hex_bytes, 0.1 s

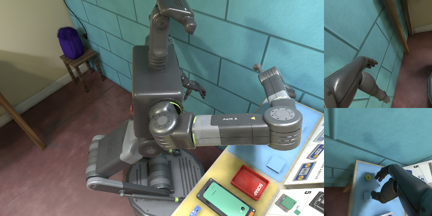R 443 829 719, -1 100 -1, 94 1 35, 37, tips 15 21 124, 23 73 126, 6 73 125, -10 40 66, -21 39 60. L 103 1078 1009, 0 100 0, -100 0 -9, 96, tips 15 12 123, 21 -106 124, 4 -106 125, -13 -107 122, -28 -104 102. Base. Camera 1688, -7 75 66, 100 9 0

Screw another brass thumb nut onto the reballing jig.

8478568478037FC7F69E3800800800800800800800800800800800800800800800800800800800800800000800800800800800800800800800800800800800800800800800800
